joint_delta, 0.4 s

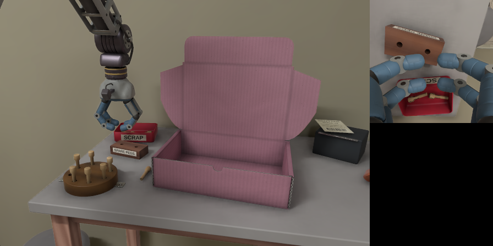R joints 2 31 101 2 47 -97, 881 -14 851, 3 2 -100, -7 100 2, 15, tips 18 -15 130, 18 15 131, -18 15 131, -18 -15 131. Torso joints 296. Camera 140 -336 1130, 93 17 -31, 18 -98 1

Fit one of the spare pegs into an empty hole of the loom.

R486461577507456329501t500500500i500500500m500499500r500500500
